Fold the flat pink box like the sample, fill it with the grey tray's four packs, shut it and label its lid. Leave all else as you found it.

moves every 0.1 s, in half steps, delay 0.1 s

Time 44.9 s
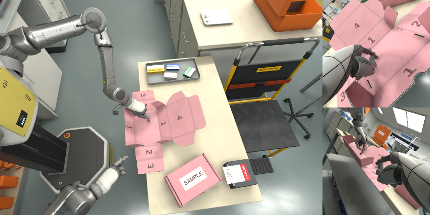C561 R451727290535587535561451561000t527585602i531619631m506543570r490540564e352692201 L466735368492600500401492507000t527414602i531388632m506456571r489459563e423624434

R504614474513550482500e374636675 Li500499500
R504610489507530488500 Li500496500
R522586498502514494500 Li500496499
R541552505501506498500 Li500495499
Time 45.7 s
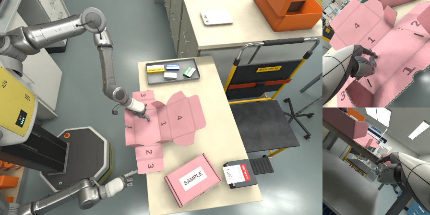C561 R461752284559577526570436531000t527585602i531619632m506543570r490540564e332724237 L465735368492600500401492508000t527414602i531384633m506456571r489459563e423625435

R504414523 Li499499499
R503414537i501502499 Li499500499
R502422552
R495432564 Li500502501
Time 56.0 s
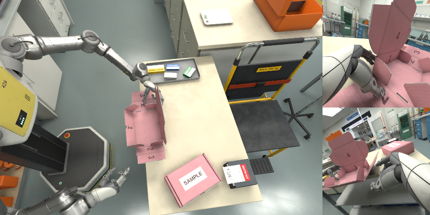C561 R446720289513549586599486494053t514524637i526614634m506574629r490542568e330722234 L484732388489559420406520528082t511498634i525400636m507399635r489457571e391679464

Rm501526501r500501502 Lt498512497
hold
Lt498511498
Rm500502500 Lt499510498i500505500
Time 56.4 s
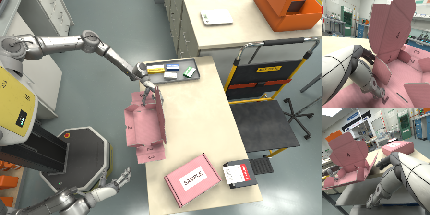C561 R446720289513549586599486494104t509491633i526613635m507612635r489543571e330722234 L483732388489559420406520528083t511498633i526399635m507399635r489457571e391679464

R515514516493512506500t500499500e509530555 Lt499509498
R541538543484534520500e529564637
R563542560483540523500 Li500505501
R572526557488530515500e567536605
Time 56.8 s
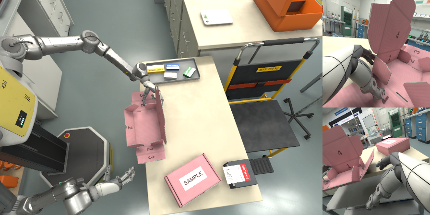C561 R454726296522558579597495477104t509490633i526613635m507612635r489543571e336731255 L483732388489559420406520528083t511498632i526398635m507399635r489457571e391679464

R568512545495514502500e563514543 Lt498510499
R557500537497504490500e546502503 Li500506501
R535490537502496473500e511500498 Lt498511499i500506501
R508482541507492453500e471500502 Li500506501
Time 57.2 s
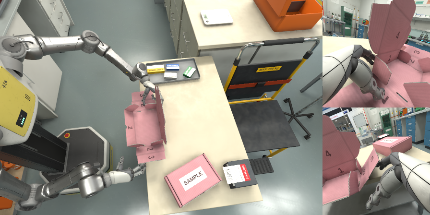C561 R465727304528559576596491472104t509490633i526613635m507612635r489543571e345733259 L483732388489559420406520527083t511498631i526399635m507399635r489457571e391679464

R490480543510494446500e450502513
R483482545508500450500 Lt498511499i500506501
R489484547508506462500 Lt498512498
R502486546506508479500i500499500
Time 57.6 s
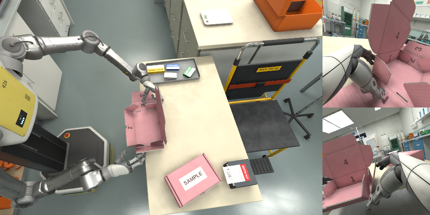C561 R464722313544542580588460473104t509490633i525613635m507612635r489543571e338733262 L483732388490559420406520527083t511498632i526398635m507399635r489457571e390679464

R523486541501504496500
R543484533498500512500i501500500e555506540
R548484525498496516500i501500500 Li500507501
R540486517499490513500
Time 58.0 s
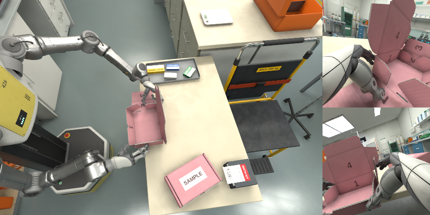C561 R471718321544542579588461472104t508488632i526613634m507612635r489543571e345735274 L483732388490559420406520527084t511499631i526399636m507399635r489457571e390680464

R527492514501480503500
R516500515505470493500t500503501
R509504516507464488500t501504501i500499500
R506506519508458484500t501505502i500497501
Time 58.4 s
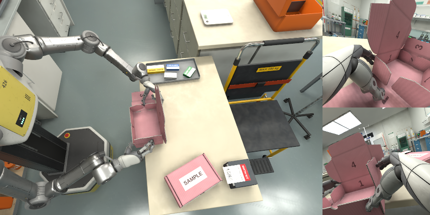C561 R474718324531540586591460486104t508487632i526612635m507612635r489543571e354733261 L483732388490559420406520527083t511499631i525399636m507399635r489457571e390680464

R505508510505466487500i500495501 Li500506500
R505506498502484494500t501505502i501493502
Rt501506502i501493502
Ri500491503
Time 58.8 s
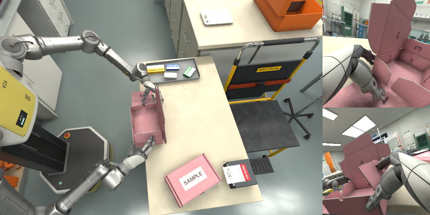C561 R474718326517535592589454501104t508488632i525610635m507612635r489543571e369719235 L483732387490559420406520527084t511499631i525399635m507399635r489457571e390679464

Ri500492502
Rt501506502
hold
R502502507499496502500
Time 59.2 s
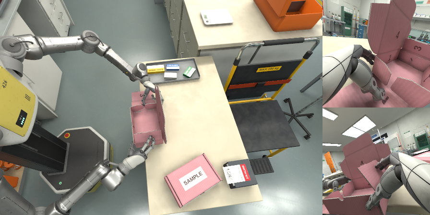C561 R474718326517535592589454501104t509489633i525606636m507612635r489543571e369719234 L483732387490559420406520527083t511499631i525399635m507399635r489457571e391679464

R505504515499484508500
R506504528498472516500 Li501505501
R506508528497468520500i500495501
R506512517495474519500i500504499
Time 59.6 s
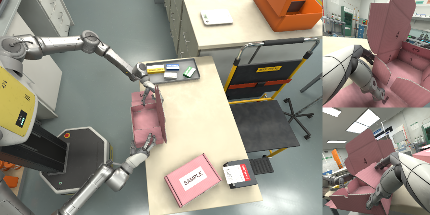C561 R474719330502535593591461513102t509491633i525602637m507615634r490543571e380709225 L483732387490559420406520527084t511499631i525399635m507399635r489457571e391679464

R510512497492482516500i500509498
R503508499492482514500t500502501i500510498m498497501
R500506504488484515500
R503504510473488513500t500501500m498495501
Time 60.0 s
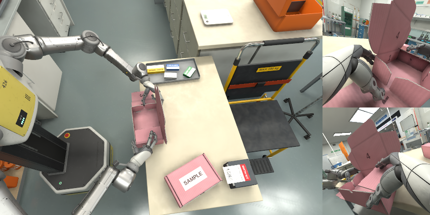C561 R474721331485539591592471527104t509492634i526611635m508616635r490543571e407676217 L483732388490559420406520527084t511499631i526399635m507399635r489457571e390679464

R501502515459490512500
R499500513452494509500m498495501e473558509
R501502509450500509500e487550518
R504504506448506506500e510522523
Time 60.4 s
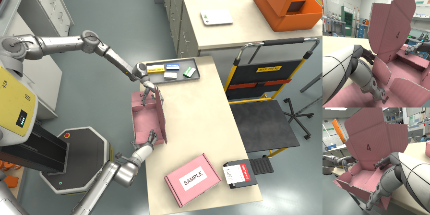C561 R474722332478561576592488537104t509490633i525612635m507613635r490543571e407678218 L483732388490559420406520527083t511499631i526399635m507399635r489457571e390679464

R503506508449506504500t500503501m498497501
R503508508449506504500
R504508506458506503500
R503506503476504502500
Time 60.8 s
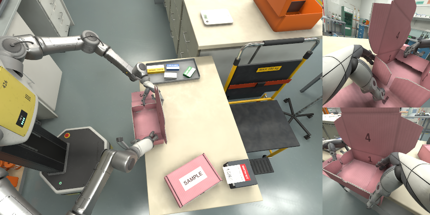C561 R475724332479585548594505534103t509492633i525612635m507611636r490543571e413679225 L483732388490559420406520527083t511499631i526399635m507399635r489457571e390679464

Rt500501500m498500500
hold
Rt500500499m498501500
R500504500495500502500t500499499
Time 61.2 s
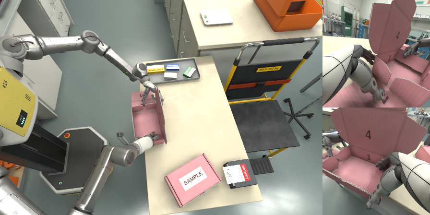C561 R475724332479587545594506533104t509491633i525612635m507611636r490543571e414679225 L483732388490559420406520527083t511499631i526399635m507399635r489457571e390679464

R502506501481502504500t500497499m498502500
R504508501468504505500t499496499 L494530498501502492500
R505508504464504505500 L494532498500502494500
R503508503464502505500t500500501 L496532499500502496500
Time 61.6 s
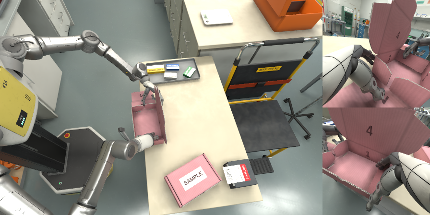C561 R475725332478592531595512530104t509488632i525612635m507611636r490543571e418676229 L483732388489559420406519527083t511499631i526399635m507399635r489457571e390679464

R502506501464502505500t500502501m497502499 L496534499497502501500
R503506499464504504500t500503501m497502499 L498536499499502504500
R501506496463504501500 L496534499499502502500
R502508490463506497500 L496532499
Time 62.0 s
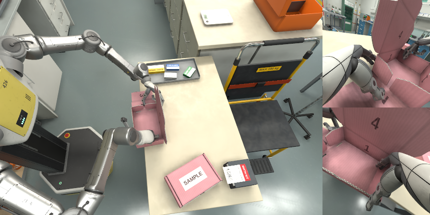C561 R475726332476597507595521524104t509489632i525612635m509613635r490543571e427672238 L484733388485557419405513527082t511499631i527401636m507399635r489457571e393678463

R503508486466506494500 Li499503500
R505508481472508494500m493500501e517488528
R506508472479510492500m489500501e510490514 Li499502500
R506508466484512492500m486499501
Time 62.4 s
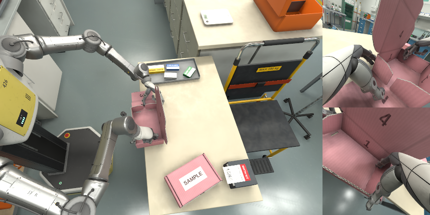C561 R475727330482597487596521519104t509490633i527612635m515614634r490543571e432669246 L484734387484556419404511527081t511497631i526400635m507399635r489457571e393677462

R506506466488512491500m485499501 L495528502501502492500
R506504466490512492500m484498501 Li499503501
R506506466490510492500m484498501
R507508471492510493500m484497501
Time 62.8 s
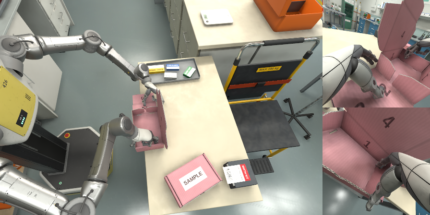C561 R476727325489598481598514516104t509488632i526612635m512614635r490543571e432668244 L484734387484556419404511527077t512493632i525402636m507399635r489457571e394677462

Rt500503501m486497501 Li500498499
Rm486496501 Li501497499
R504508489t501505501m487496500
hold
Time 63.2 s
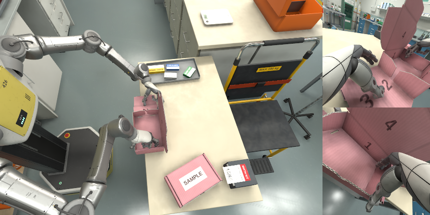C561 R476727323491598480598512515104t508486631i526612635m506614635r490543571e431668244 L484734387484556419404511527078t512493632i525400635m507399635r489457571e394677462

R504506491497508501500m489496500
Rt501505502 Lt498515499
R502506490499508502500t500502501m490495501 Lt497517498
R501506481505508508500t500501500m491495501
R498506476510510512500
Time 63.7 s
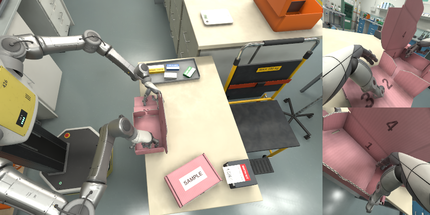C561 R476727323490597480598513515104t508486631i526612635m505614635r490543571e431668244 L484734387483556419405511527078t512493632i526399635m507399635r489457571e394677462

R498508476513510518500m492494501
R501512481510510519500t500502501
R503514482t500503503m491492502
R505514482m491493502
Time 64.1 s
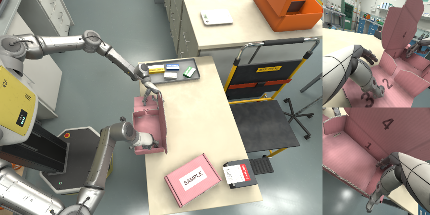C561 R476726322481598489597520516104t508487631i526612635m506614635r490543571e429667239 L484734387484556419404512527078t512493632i526399635m507399635r489457571e394678462

R503512480495510502500
R502512477492512499500
R501512475488512498500
R502512473486514497500
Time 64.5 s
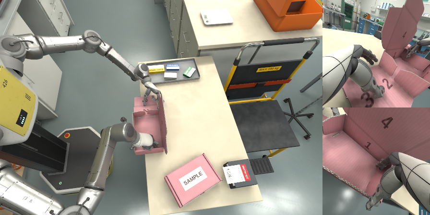C561 R476726322482598489597520515104t509490633i526612635m509612635r490543571e429667239 L484734387484556419404512527078t512493632i526399635m507399635r489457571e394678462

R502510473487514495500m487496501
R504510474489514494500
R504508474489514494500t500501500m486497500
R504506474491512495500m485498500
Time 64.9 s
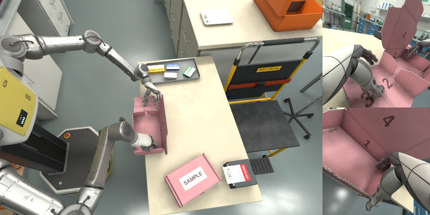C561 R476727320487598483598515511104t509489633i526612635m510611636r490543571e429668240 L484734387484556419404512527077t512492632i526399635m507399635r489457571e393678462

R503504480493510495500t500502501m486498500
Rt500503501m485499499
Rm485500499 Lt497519498
Rt501504501m484501499
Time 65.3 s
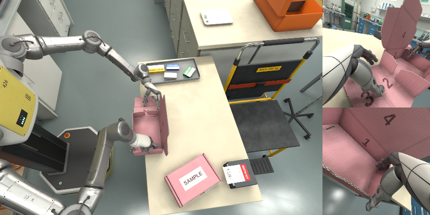C561 R475727319489598481599513510104t508488632i526612635m509610636r490543571e429668240 L484734386484556419404512527076t512491632i526399635m507399635r489457571e393678462

R506502483496512500500m484501499
R499506485492516505500t501504501
R493510485486518508500m483501499e513496522
R490518488486516508500m482500499
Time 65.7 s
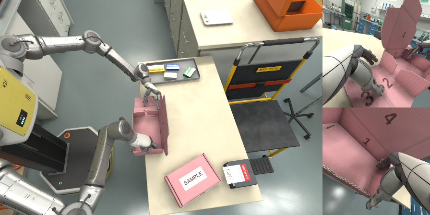C561 R474727319486597479598516507104t509491633i526612635m509613635r490543571e430668241 L483734386484556418404512527075t512491632i526399635m507399635r489457571e393678462

R490528488490512509500t500499500
R492532486m483497500
R493532485m484496501
R493530485m485495501
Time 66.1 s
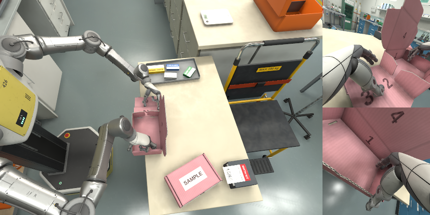C561 R472729319483595475598519505104t509488632i526612635m506615634r490543571e432668244 L483734386484556418404512527075t512491632i526399635m507399635r489457571e393678462

hold
R496528483497510507500m486495501
Rt500503501m486495501r499500501
Rt501504501m487494501
